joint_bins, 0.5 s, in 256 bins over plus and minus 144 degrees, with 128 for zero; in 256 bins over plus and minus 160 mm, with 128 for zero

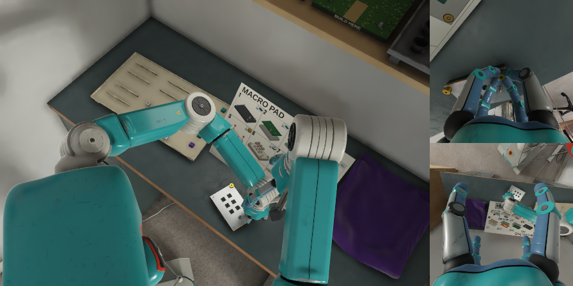R joints 122 17 -60 52 109 -115 -21, 419 35 559, 0 0 -100, -1 100 0, 126, tips 0 -73 123, 72 0 123, 0 72 123, -72 0 123. L joints 64 35 -83 83 -108 72 17, 459 161 37, -1 3 -100, 69 -73 -3, 9, tips 0 12 123, 11 0 123, 0 -11 123, -11 0 123. Torso joints 474. Base. Camera 194 -184 1245, 15 46 -88, 97 -25 4

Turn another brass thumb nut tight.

128 128 128 128 128 128 128 255 128 128 128 128 128 128 128 128 128 128 128 128 131 129 123 129 130 124 73 0 128 128 128 128 128 128 128 128 128 128 128 128 128 128 128 128
